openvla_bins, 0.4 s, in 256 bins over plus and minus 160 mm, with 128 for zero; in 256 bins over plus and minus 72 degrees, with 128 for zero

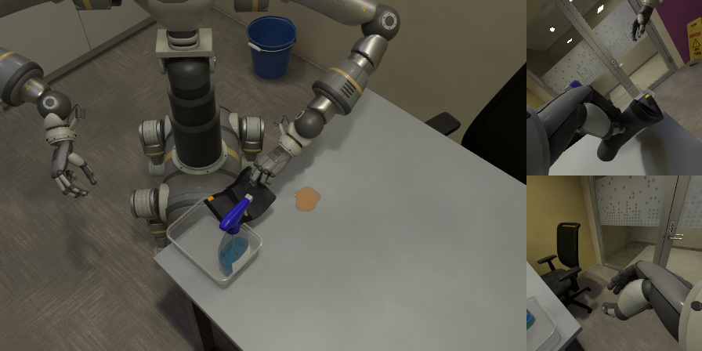R -408 25 1085, 61 70 37, -41 69 -60, 22, tips 13 22 104, 20 56 105, 5 57 105, -8 34 56, -18 33 50. L -19 17 1201, -37 72 58, 63 -27 73, 3, tips 13 -27 105, 21 -43 106, 5 -43 106, -8 -36 47, -18 -35 43. Camera 1119, 2 -59 -80

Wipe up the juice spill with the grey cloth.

128 128 128 128 128 128 70 128 128 128 128 128 128 128 128 128 128 128 128 128 128 128 147 139 153 129 127 127 0 128 128 128 128 128 128 128 128 128 128 128 128 128 128 128
